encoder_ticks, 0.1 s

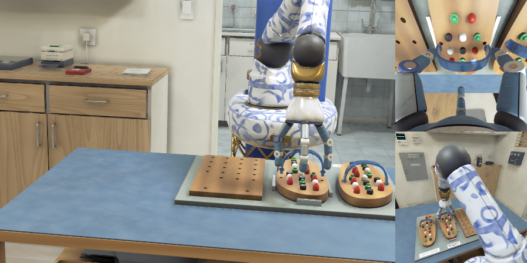R joints -28 41 -26 94 23 40 -68, 600 84 882, 18 0 -98, 49 87 9, 114, tips 0 -58 150, 55 35 149, -62 36 147. Torso joints 516. Base. Camera 1938 19 1269, -96 -13 -24, -14 99 3
1732,2512,1758,3115,2311,2504,1278,114,0,-58,150,55,35,149,-62,36,147,516,0,0,2048

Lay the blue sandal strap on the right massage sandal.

1733,2510,1760,3121,2312,2495,1274,99,0,-52,150,50,29,150,-63,36,147,516,0,0,2048
